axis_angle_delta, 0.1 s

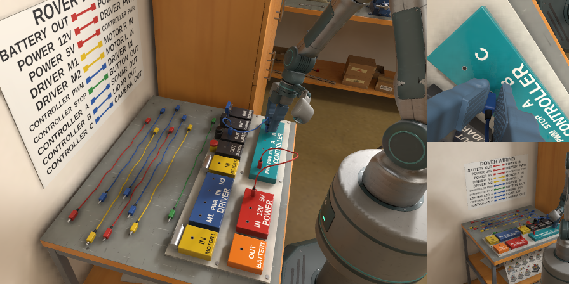R 380 -205 56, 15 20 -97, -58 81 8, 11. Base. Camera 391 710 726, 16 -75 -65, -97 -25 5

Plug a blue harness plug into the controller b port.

position: -0.1 0.1 -0.8; rotation: -0.54 0.83 0.12 2.3; gripper: 0.0
base: 0.0 0.0 0.0
